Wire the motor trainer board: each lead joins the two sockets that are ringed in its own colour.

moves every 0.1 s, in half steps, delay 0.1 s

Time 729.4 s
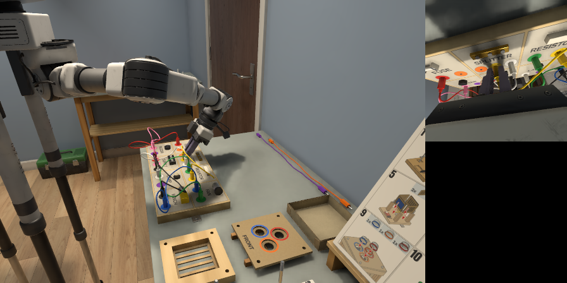C525 R471611458444581483529499404012e463532395

R502502500500500500500
R500498500
R498498500502500498500
hold
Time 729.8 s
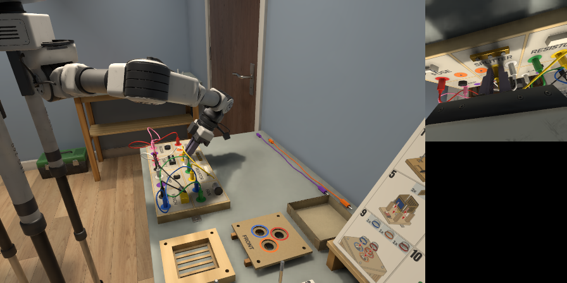C525 R471612458444581483529499404012e463532395

hold
hold
hold
R498500500500500500500
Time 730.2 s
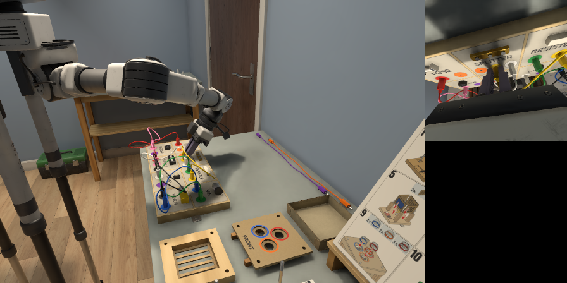C525 R471612458445582483529500404012e463531395

hold
R498502500
hold
hold
R498502500500500500516
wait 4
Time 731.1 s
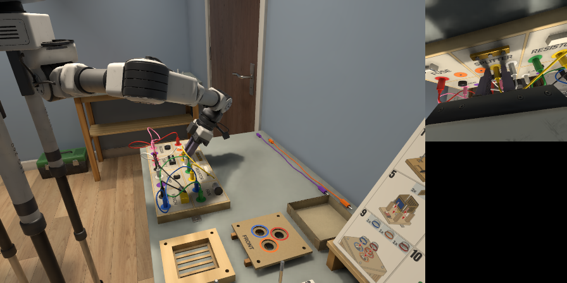C525 R471612458445582483529500404028e463531395

hold
R502486500
R506462502
R512434505
R520410509
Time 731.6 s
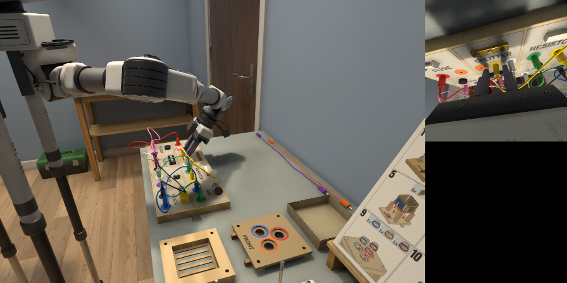C525 R472607458445582483529500404028e462527395

R527402513504494494500
R531410517507484484500
R533426521509478476500
R535438524511476471500
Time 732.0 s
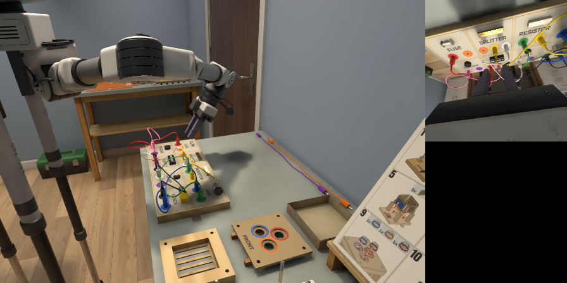C525 R477588461453586482536500407028e461516396

R539452528513474473500
R546462532515474473500
R550474538517474475500
R554486542517474475500
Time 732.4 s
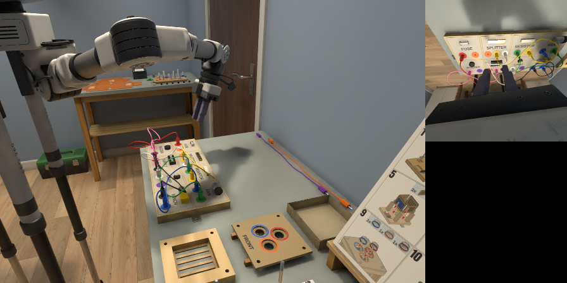C525 R486578467474595484552500415028e460511398

R558496543519476475500
R560506547519476475500
R562514549521474477500
R565522553521474479500
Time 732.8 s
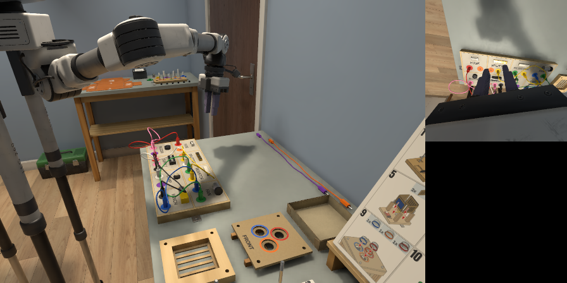C525 R498578477493600494567500426028e462514401

R568530553523476479500
R571538555523476479500
R569544555525474481500
R569546555525474483500
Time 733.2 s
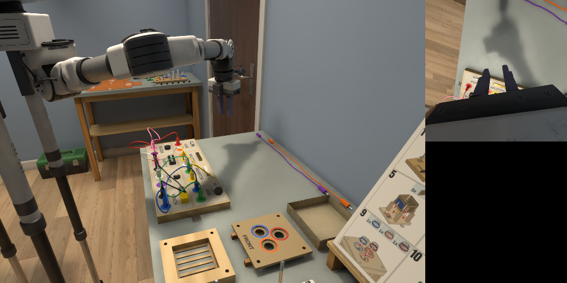C525 R512584488508599510579500439028e466523403

R567548555527474483500
R565550555527474485500
R562552551529476487500
R560550549529476487500
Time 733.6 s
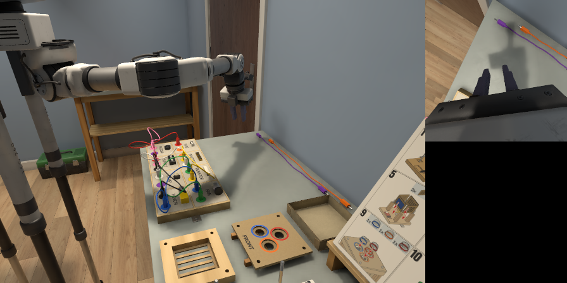C525 R526593499515594530590500455028e469536406

R556548545530476489500
R552546542530474491500
R546542538530474491500
R540538534532474493500
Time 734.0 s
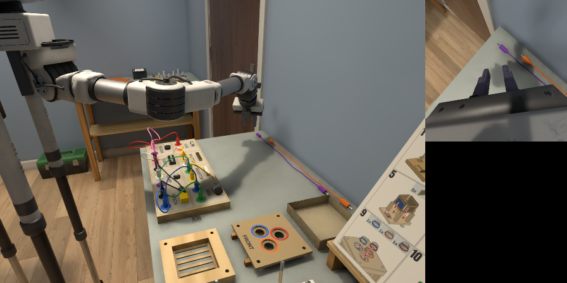C525 R538602508514585551596500472028e470552411

R533534531532474495500
R529530523532476497500
R521524517528478497500
R513518511524480497500
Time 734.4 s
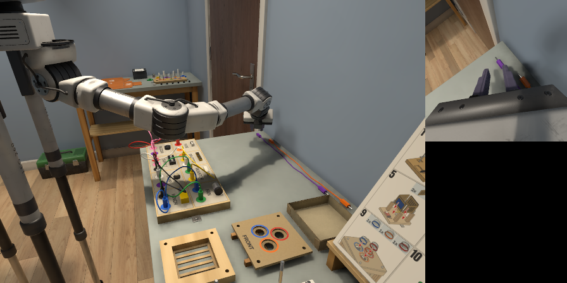C525 R545609514507571570599501490028e469565419

R506512508518484497500
R504510506512490499500
R504510502508494500500
R502506502504498500500
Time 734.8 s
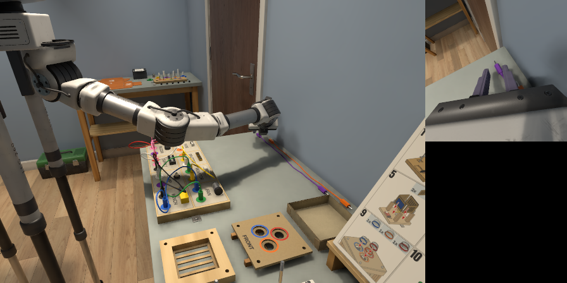C525 R546611515500562578600500500028e469570424

R502504500
R500502500
hold
hold
hold
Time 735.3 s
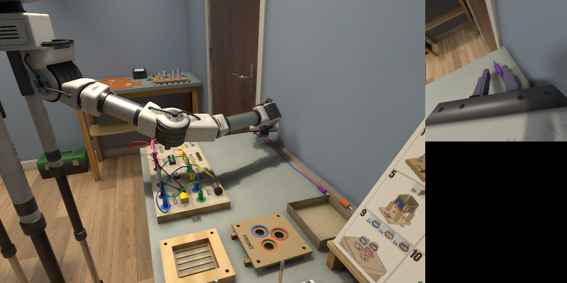C525 R547612515500561579600500500028e469570424

R502502502
R502504506
R504506510
R504506510500502500500
R502506510
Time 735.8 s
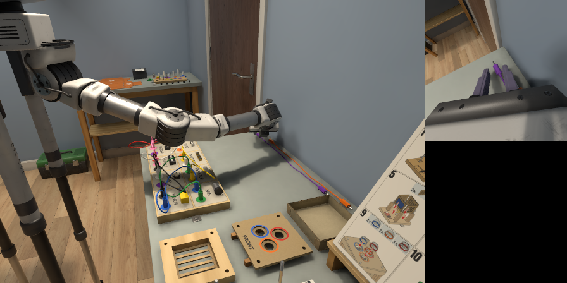C525 R547613516500561579600500500028e469570426

R502508508
R502510508
R500510506
R498510506
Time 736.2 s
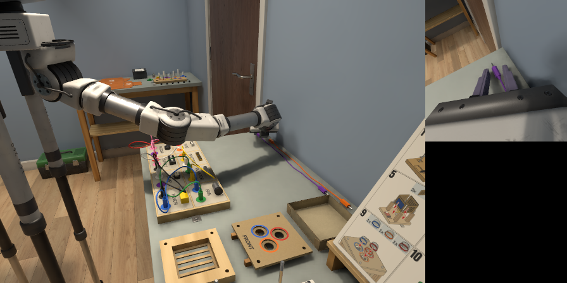C525 R548615518501561579600500499028e469571428

R498510504
R500512504
R500512500
R500512500
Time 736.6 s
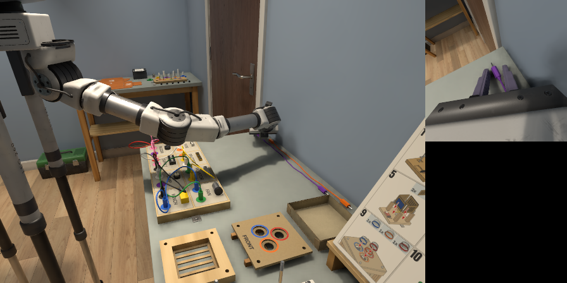C525 R548617519501561579600500499028e469572429

R500500500
hold
hold
hold
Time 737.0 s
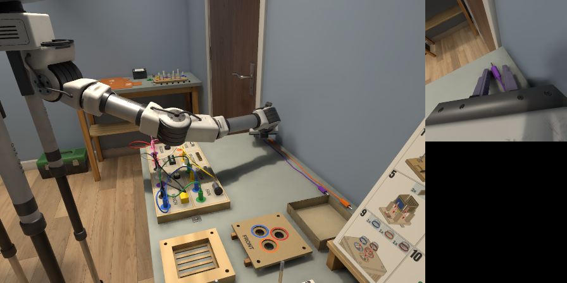C525 R548617519501561579600500499028e469572429

hold
hold
R502500500500500500472
hold
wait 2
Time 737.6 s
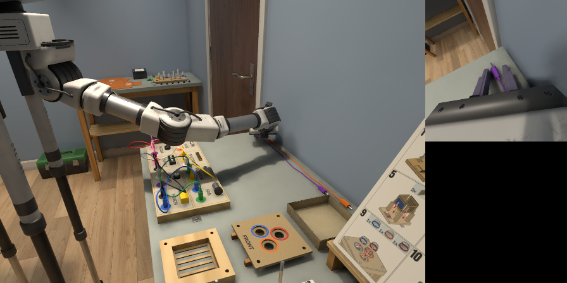C525 R548617519501561579600500499028e469571429

hold
hold
hold
hold
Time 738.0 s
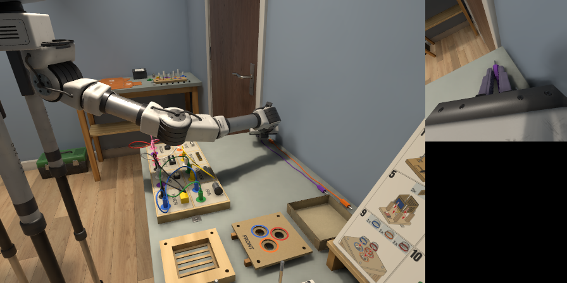C525 R548617519501561579600500499012e469571429

R498494496498502500500
R494478492494504500500
R487464485486508501500
R479456475478514501500
R470454465470518501500
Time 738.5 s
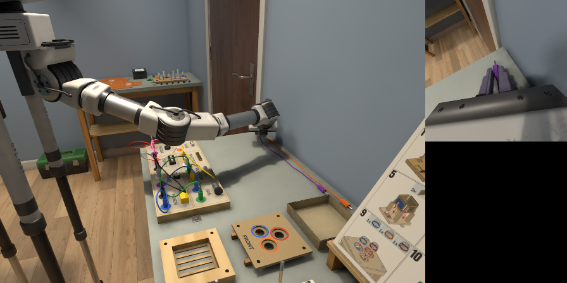C525 R546612517504567575600500495012e469566421

R460452454468520503500
R451452444468520505500
R443452433468522505500
R439454427468520507500
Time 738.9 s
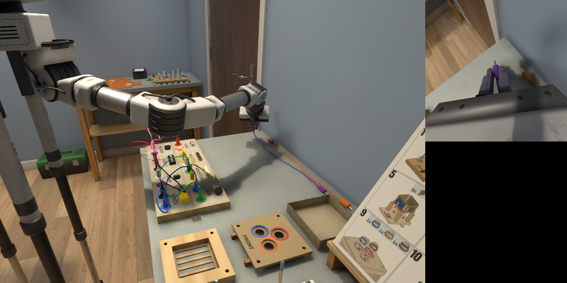C525 R537602507511581557598500481012e468551406

R434454423470520509500
R432456423472518509500
R430460421474516509500
R428462419474516509500
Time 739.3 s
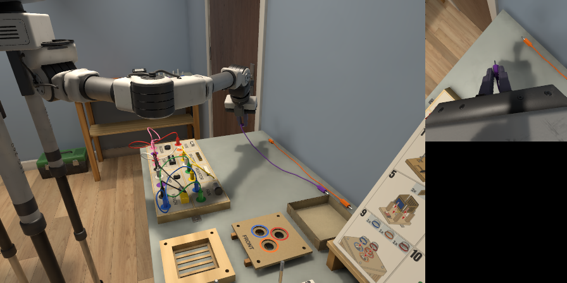C525 R523594491514592537594499467012e462535394

R428464419476516511500
R428464419476516511500
R428468417477516513500
R426470417477516513500
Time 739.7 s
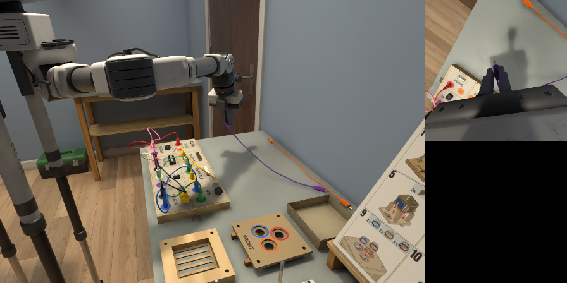C525 R508587474511597520590499456012e454523385

R424472417477516515500
R424474415477516515500
R424480415477518515500
R424484415477518517500
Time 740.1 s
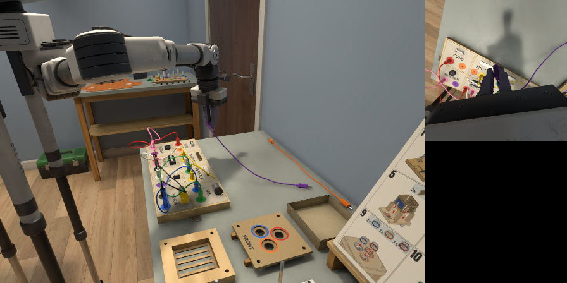C525 R492582457503600502584499446012e444513377

R424488413477518519500e453480470
R424494415477520521500e460506468
R426502419477520523500e467508473
R432510425475520523500e473494483
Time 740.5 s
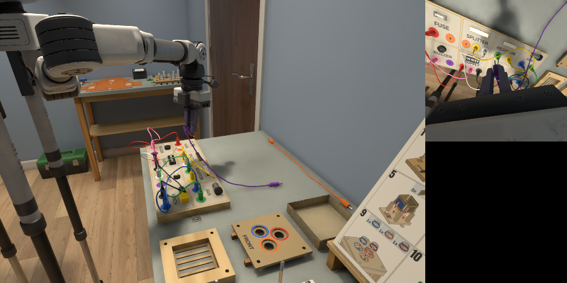C525 R476581439489598487576500435012e434511371

R441518433475520525500
R447526442477520525500
R456536450479520525500
R464542460479520525500
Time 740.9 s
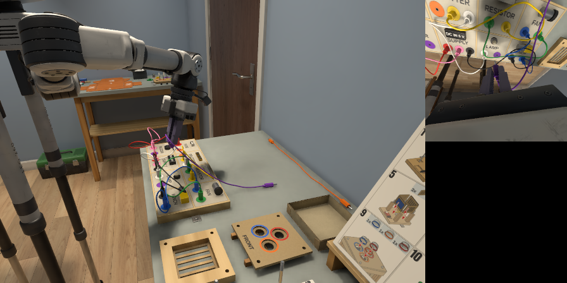C525 R464586426469591474565500424012e432510370

R473550469479520527500e533512519
R479556479483518523500e537518520
R487560487489512517500
R492556492494506508500
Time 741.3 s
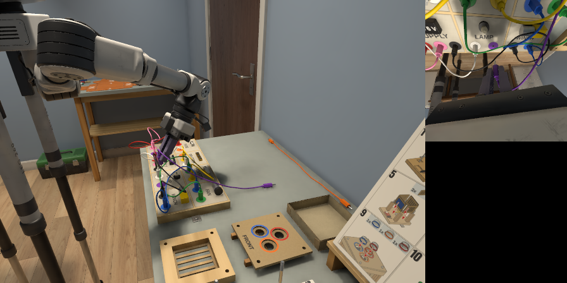C525 R458596420450581468554500416012e439514373

R496544496
R498528498
R500516500
hold
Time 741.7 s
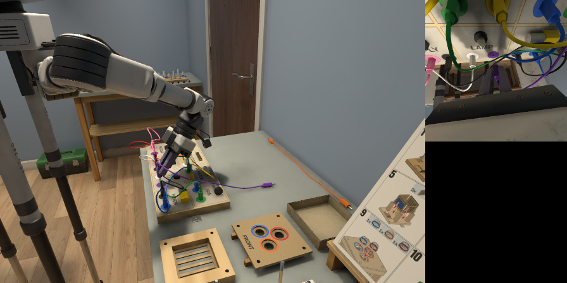C525 R457604419448579467553500415012e441519373

hold
R500500500
hold
hold
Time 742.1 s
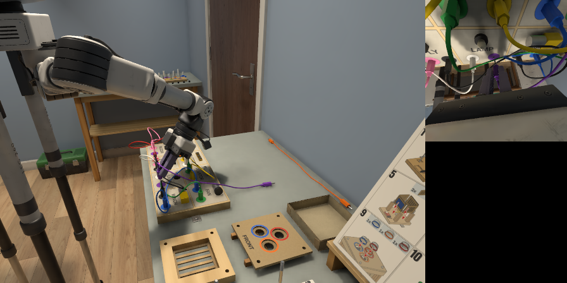C525 R457605419448579468553500415012e441519373

R500488500
R500474502
R502464502
R504464502
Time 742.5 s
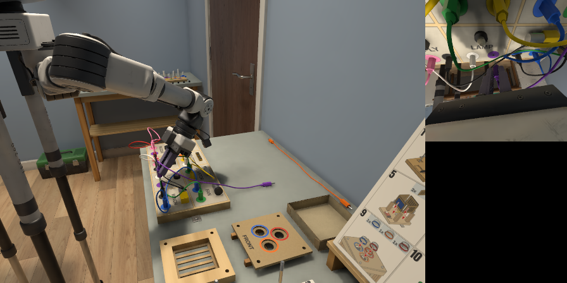C525 R457602419448579467553500415012e440516373

R508472502
R510482504
R508490504
hold
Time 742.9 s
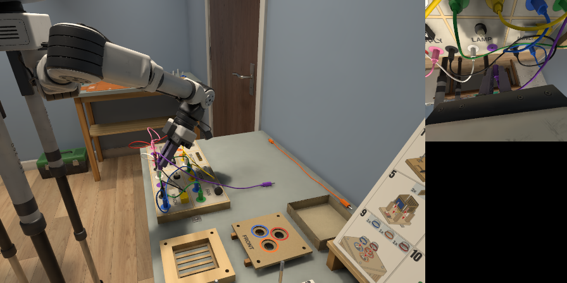C525 R459596420448579467553500415012e440513374

hold
hold
R490502498490500498500
R480502497480500495500
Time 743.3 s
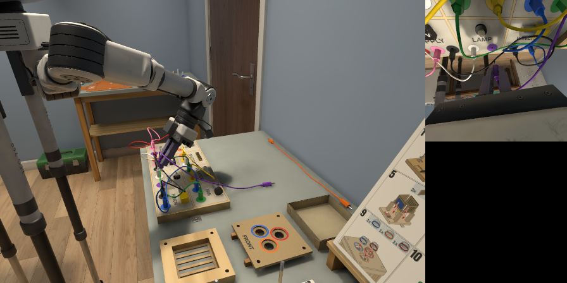C525 R459596420448578466553498415012e440513374

R474508499476500491500
R476516501474500491500
R484528505474500491500
R490536506478500493500
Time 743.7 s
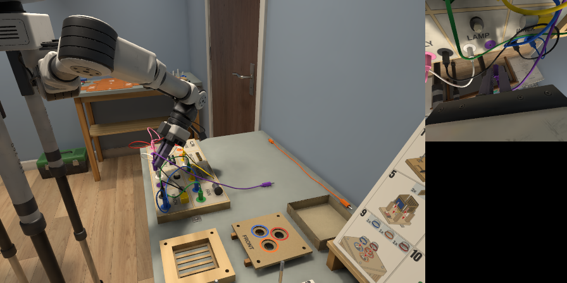C525 R454600420453573451552479417012e445512380

R496538504488500495500
R498534502496500498500
R502524502
R506514504
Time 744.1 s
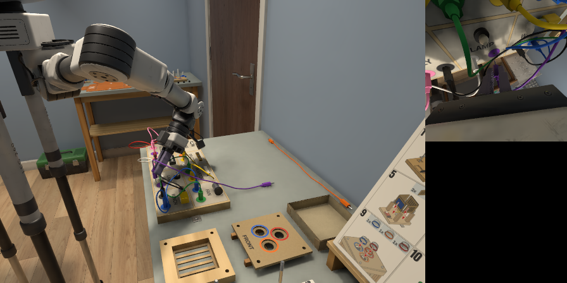C525 R453606421454571447552474419012e450516382

R512506503
R514502501
R514500499
R514500499
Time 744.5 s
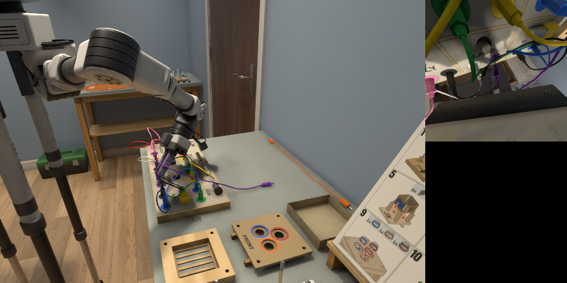C525 R456607421454572448552474419012e451517383

hold
hold
hold
R502502500500510498500
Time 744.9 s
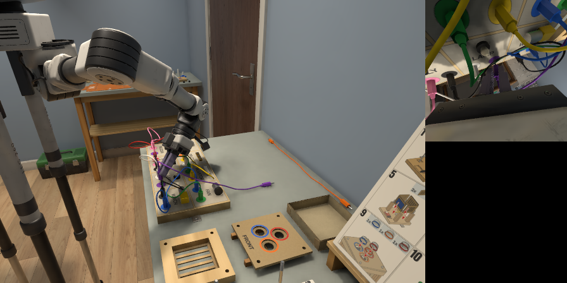C525 R457607421454572448552474419012e451517384

R504502500500520494500
R504502498502526492500
R502500498504526494500
R502500498502524494500
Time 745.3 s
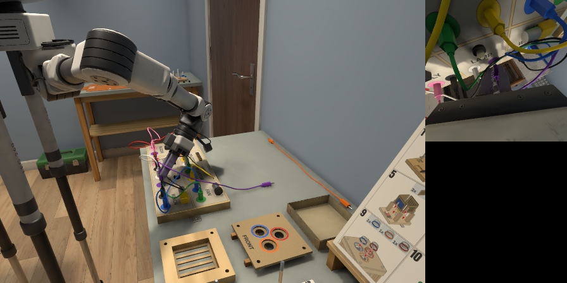C525 R458607421449574456537473411012e449517381

R502500500502520494500
hold
hold
hold
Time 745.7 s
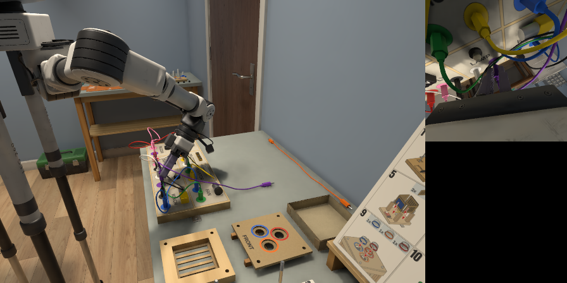C525 R458607421448576461528472408012e447517379

R498500500500504500500
R498500498504510500500
R498500498506512498500
R498502498506510498500
R498502500506508500500
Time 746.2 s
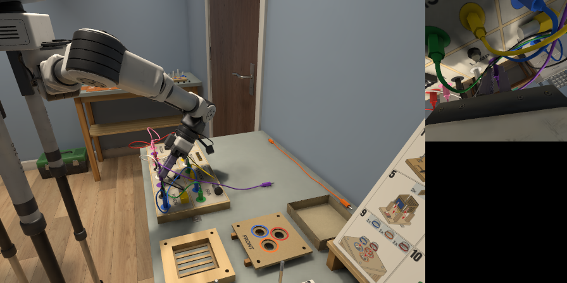C525 R458607420446577467522475406012e444517377

R500504500508506502500
R502504498510504502500
R502506498512502503500
R500500500500500500500
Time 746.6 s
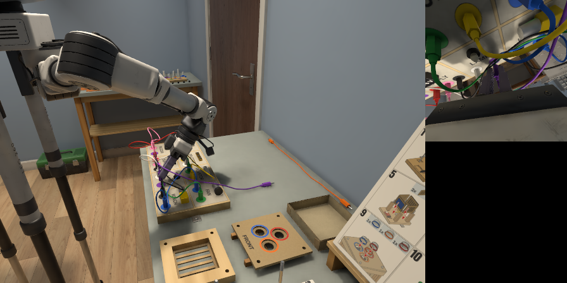C525 R458608420444578473519481404012e442518374

R500502502
hold
hold
hold
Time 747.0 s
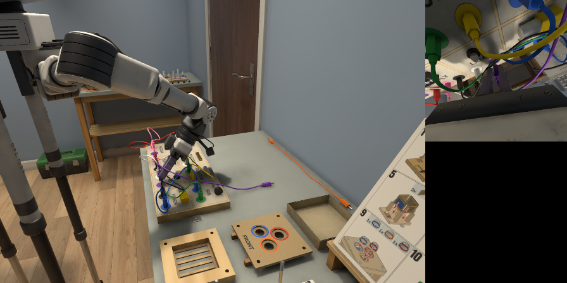C525 R458608420444578472519479404012e443517375

hold
R500500500
R500490500506496500500
R500476498510490504500
R500456496516482507500
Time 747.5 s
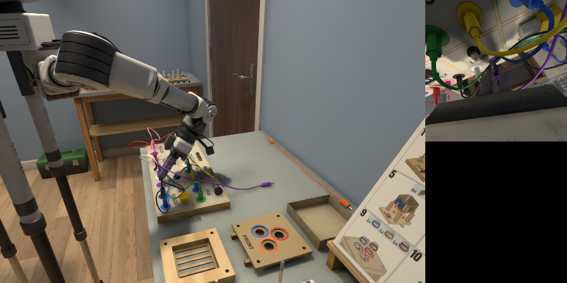C525 R458605420444579473522483404012e441516374

R502444496520476509500
R506440500520474509500
R510448504516476509500
R522468509510484506500
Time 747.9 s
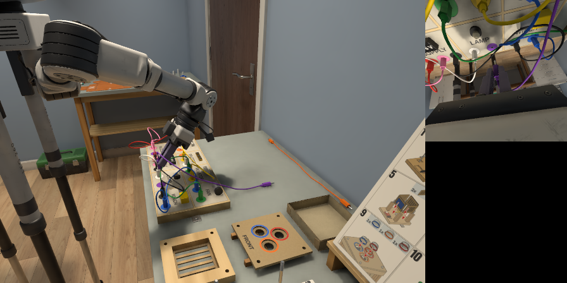C525 R459594420445579474539498408012e438512373

R531492515
R533516517
R525534511
R512544505
